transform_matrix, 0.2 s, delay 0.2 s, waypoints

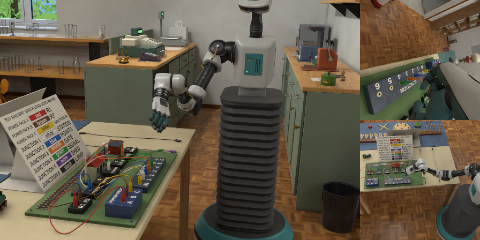R 635 -364 915, 25 -36 -90, 84 55 1, 12, tips 17 28 107, 17 66 108, 6 43 74, -10 40 66, -21 39 60. Base. Camera 2232 41 1416, -95 -18 -26, -19 98 2
matrix: -0.489 0.836 0.249 0.635 0.754 0.549 -0.361 -0.364 -0.438 0.012 -0.899 0.915; gripper: 0.012; thumb: 0.017 0.028 0.107; index: 0.017 0.066 0.108; middle: 0.006 0.043 0.074; ring: -0.010 0.040 0.066; little: -0.021 0.039 0.060
base: 0.000 0.000 0.000

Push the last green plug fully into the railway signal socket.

matrix: -0.520 0.839 0.159 0.622 0.811 0.543 -0.218 -0.377 -0.269 0.015 -0.963 0.914; middle: 0.006 0.044 0.073; little: -0.021 0.039 0.059
